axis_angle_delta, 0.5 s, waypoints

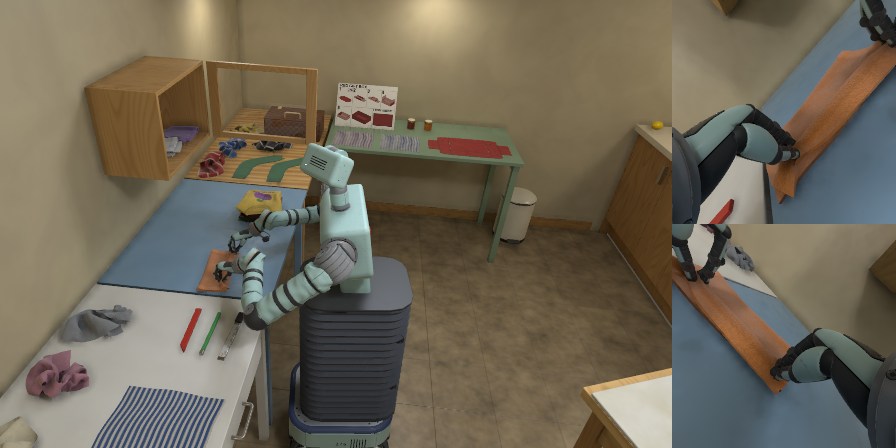R 471 -249 23, 29 13 -95, 94 13 31, 0, tips 9 38 105, 17 35 103, 1 48 109. L 495 -67 25, 30 -10 -95, -92 23 -31, 1, tips 14 -31 106, 17 -45 106, 5 -45 106. Base. Camera 143 1404 1227, -5 -84 -54, -100 3 5

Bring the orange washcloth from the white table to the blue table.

right position: 0.2 -0.1 0.4; gripper: 3.8; thumb: 0.4 -2.4 -0.1; index: 0.0 3.1 0.2; middle: 0.2 1.7 -0.3
left position: 0.1 0.0 0.4; rotation: 0.06 1.00 0.00 0.1; gripper: 3.8; thumb: -0.1 1.7 -0.1; index: 0.0 -2.0 -0.1; middle: -0.2 -2.0 -0.1
base: 0.0 0.0 0.0
